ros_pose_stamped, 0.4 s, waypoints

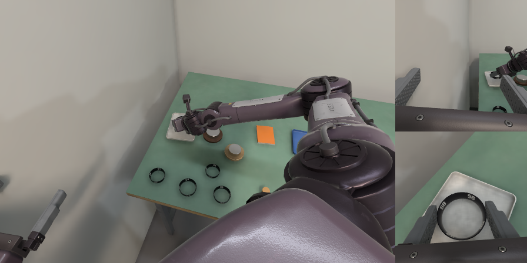R 594 -384 842, 70 -22 -68, -29 -96 0, 65. L 432 87 1113, 67 -74 -9, -74 -66 -13, 110. Camera 113 -51 1466, 48 -42 -77, -66 -75 0
right_pose: {position: {x: 0.5943, y: -0.3843, z: 0.8423}, orientation: {x: 0.905, y: -0.135, z: 0.398, w: 0.061}}
right_gripper: {position: 0.0645}
left_pose: {position: {x: 0.4321, y: 0.0871, z: 1.1129}, orientation: {x: 0.654, y: -0.342, z: 0.634, w: 0.234}}
left_gripper: {position: 0.1100}

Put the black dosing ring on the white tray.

right_pose: {position: {x: 0.5931, y: -0.3858, z: 0.8243}, orientation: {x: 0.905, y: -0.135, z: 0.399, w: 0.059}}
right_gripper: {position: 0.0547}
left_pose: {position: {x: 0.4320, y: 0.0864, z: 1.1136}, orientation: {x: 0.653, y: -0.342, z: 0.634, w: 0.234}}
